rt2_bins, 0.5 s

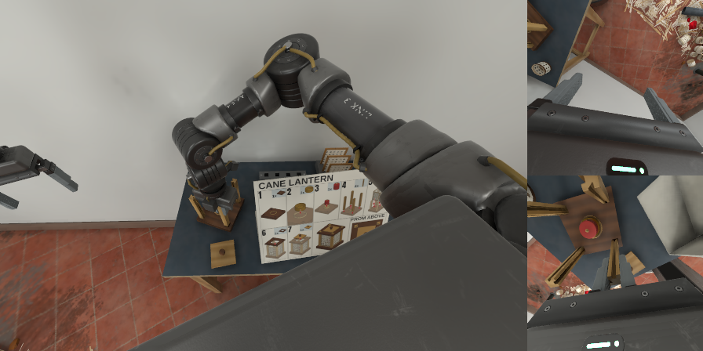R 431 -24 139, 0 0 -100, -67 -74 0, 15. L 540 340 311, 0 0 -100, 2 100 0, 110. Base. Camera 117 -29 712, 54 -24 -81, -40 -92 0

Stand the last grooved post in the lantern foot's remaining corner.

0 128 127 123 128 128 128 254 128 128 128 128 128 128 0 128 128 128
